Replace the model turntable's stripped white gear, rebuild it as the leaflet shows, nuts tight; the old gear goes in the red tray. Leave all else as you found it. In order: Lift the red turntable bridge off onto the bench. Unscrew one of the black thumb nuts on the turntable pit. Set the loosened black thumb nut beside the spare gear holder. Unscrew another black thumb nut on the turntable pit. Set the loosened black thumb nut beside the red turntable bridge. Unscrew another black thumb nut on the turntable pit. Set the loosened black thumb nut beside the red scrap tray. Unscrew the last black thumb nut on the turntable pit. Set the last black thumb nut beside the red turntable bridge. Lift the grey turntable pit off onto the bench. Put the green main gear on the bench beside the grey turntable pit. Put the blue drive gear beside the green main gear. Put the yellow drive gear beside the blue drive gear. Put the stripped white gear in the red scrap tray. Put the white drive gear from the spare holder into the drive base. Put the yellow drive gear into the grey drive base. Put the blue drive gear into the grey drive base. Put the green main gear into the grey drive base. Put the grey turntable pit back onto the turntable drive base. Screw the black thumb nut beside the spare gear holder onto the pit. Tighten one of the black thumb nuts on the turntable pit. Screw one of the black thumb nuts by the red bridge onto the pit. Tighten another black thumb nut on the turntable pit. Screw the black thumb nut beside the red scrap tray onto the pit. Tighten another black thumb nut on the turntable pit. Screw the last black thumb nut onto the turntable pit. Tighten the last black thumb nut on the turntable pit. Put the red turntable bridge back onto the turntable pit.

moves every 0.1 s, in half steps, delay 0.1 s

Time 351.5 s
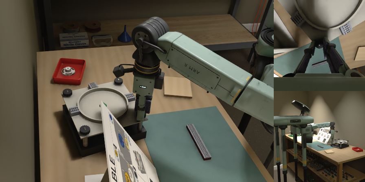C539 R513648411500600500529500596024e589605366

R499498498500612500500e503492501
R499498498500614500500e501494502
R500498500500614500500e503488503
R500498500500618500500e499496503
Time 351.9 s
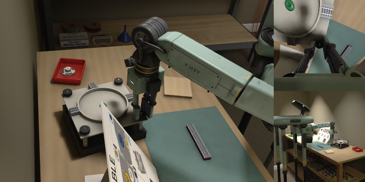C539 R513648411500600500588500547024e590605366

R500498500500616500500e498500501
R500498500500616500500e498498501
R500498500500616500500
R500500500500612500500e496508499
